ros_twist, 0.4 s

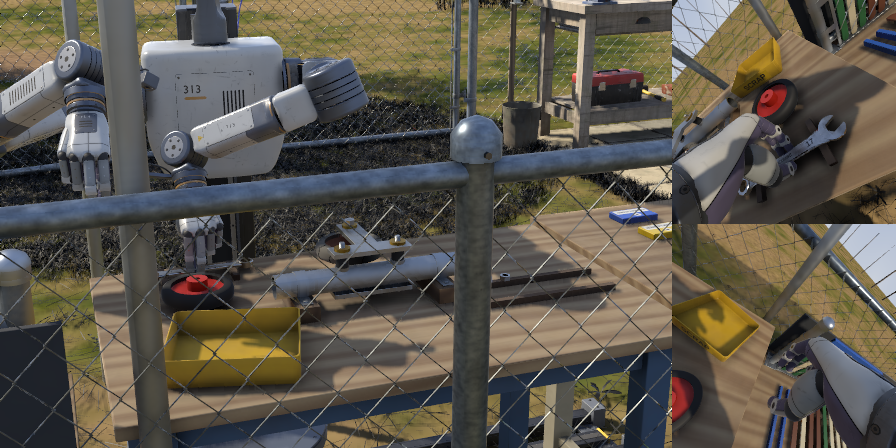R 604 -208 222, 0 0 -100, 100 -1 0, 48, tips 15 15 124, 24 78 125, 6 79 125, -10 40 66, -21 39 60. L 399 -72 21, 0 0 -100, -99 -14 0, 13, tips 16 -32 125, 24 -60 126, 7 -60 126, -10 -43 56, -22 -42 51. Base. Camera 2090 -86 651, -94 16 -31, 17 98 -2

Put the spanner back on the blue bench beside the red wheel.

right_twist: {linear: {x: 0.000, y: 0.000, z: 0.000}, angular: {x: 0.00, y: 0.00, z: 0.00}}
right_gripper: {position: 0.049}
right_thumb: {thumb_x: 0.000, thumb_y: 0.000, thumb_z: 0.000}
right_index: {index_x: 0.000, index_y: 0.000, index_z: 0.000}
right_middle: {middle_x: 0.000, middle_y: 0.000, middle_z: 0.000}
right_ring: {ring_x: 0.000, ring_y: 0.000, ring_z: 0.000}
right_little: {little_x: 0.000, little_y: 0.000, little_z: 0.000}
left_twist: {linear: {x: 0.000, y: 0.000, z: -0.001}, angular: {x: 0.00, y: 0.00, z: 0.00}}
left_gripper: {position: 0.013}
left_thumb: {thumb_x: 0.000, thumb_y: 0.040, thumb_z: 0.011}
left_index: {index_x: 0.003, index_y: -0.023, index_z: 0.006}
left_middle: {middle_x: 0.002, middle_y: -0.018, middle_z: 0.006}
left_ring: {ring_x: 0.000, ring_y: 0.000, ring_z: 0.000}
left_little: {little_x: 0.000, little_y: 0.000, little_z: 0.000}
cmd_vel: {linear: {x: 0.000, y: 0.000}, angular: {z: 0.000}}
